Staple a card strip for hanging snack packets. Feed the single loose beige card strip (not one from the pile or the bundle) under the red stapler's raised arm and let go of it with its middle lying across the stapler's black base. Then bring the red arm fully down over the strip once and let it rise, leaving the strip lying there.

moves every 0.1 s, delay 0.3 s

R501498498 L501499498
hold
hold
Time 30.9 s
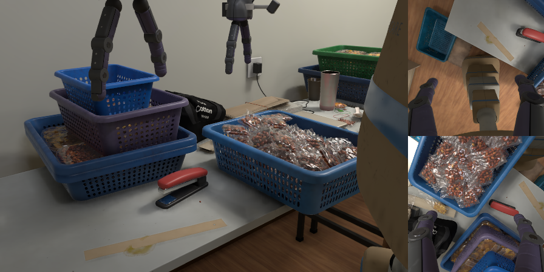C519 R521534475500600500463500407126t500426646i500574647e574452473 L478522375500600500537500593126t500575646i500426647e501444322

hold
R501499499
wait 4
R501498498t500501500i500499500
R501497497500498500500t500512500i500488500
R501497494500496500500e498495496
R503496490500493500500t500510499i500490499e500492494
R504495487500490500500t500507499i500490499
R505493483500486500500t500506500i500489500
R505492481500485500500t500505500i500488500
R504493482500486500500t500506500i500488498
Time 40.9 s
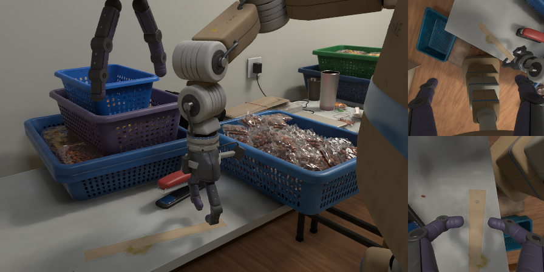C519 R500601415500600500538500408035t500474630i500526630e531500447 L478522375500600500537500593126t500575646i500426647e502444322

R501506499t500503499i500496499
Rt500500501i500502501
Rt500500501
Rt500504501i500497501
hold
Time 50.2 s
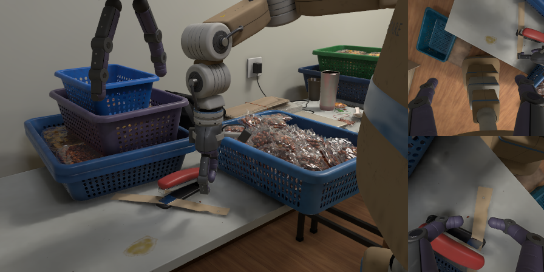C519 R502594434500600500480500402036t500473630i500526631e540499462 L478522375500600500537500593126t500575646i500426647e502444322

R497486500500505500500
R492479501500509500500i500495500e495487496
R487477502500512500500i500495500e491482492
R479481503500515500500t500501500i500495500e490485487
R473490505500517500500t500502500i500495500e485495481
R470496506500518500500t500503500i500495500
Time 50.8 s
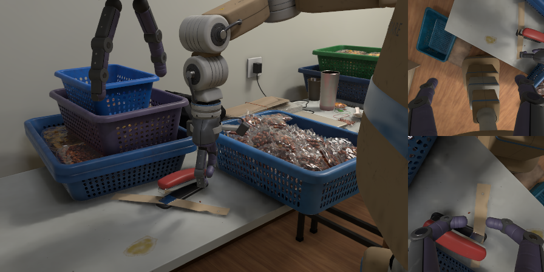C519 R501589435500600500474500404026t500479630i500522631e540496462 L478522375500600500537500593126t500575646i500426647e502444322

R469498506501518500500t500504500i500495500
R473499505501516501500t500504500i500495500
R477501504501514501500t500504500i500495500
R486507503500508501500t500504500i500495500
R492511501t500504500i500495500
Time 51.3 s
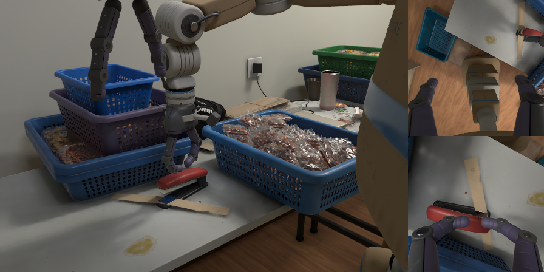C519 R487584438501600500447500415015t500483631i500515631e533493453 L478522375500600500537500593126t500575646i500426647e502444322

R498513500t500504500i500495500
R500513500t500504500i500495500
R501511499501500500500t500505500
R502509499t500505499
R502509499t500502498i500495497
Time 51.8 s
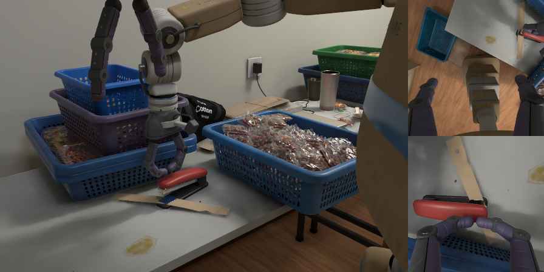C519 R479589439500600500436500423001t500489631i500507631e529497443 L478522375500600500537500593126t500575646i500426647e502444322

R502510499t500507495i500486491
R503511499t500512492i500479485
R503510499t500512492i500479484
R503507499i500479485
hold
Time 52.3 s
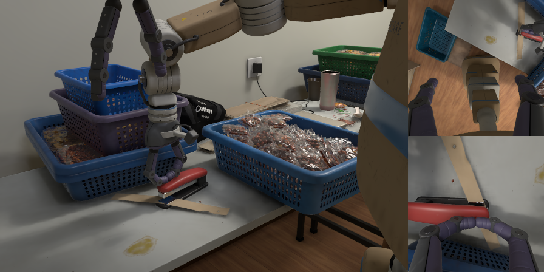C519 R479594439500600500436500423000t500493628i500505630e528501440 L478522374500600500537500593126t500575646i500426647e501444322

hold
R503506500
R503508500
R504508500
R504509500i500479486
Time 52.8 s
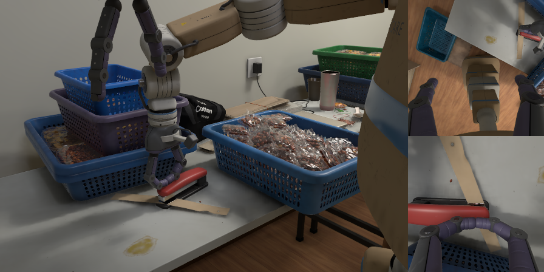C519 R479595439500600501436501423000t500494628i500504629e528502439 L478522374500600500537500593126t500575646i500426647e501444322

Rt500508496i500484491
Rt500504499i500490495
R504509500t500500501i500496499
hold
Rt500500501i500495499
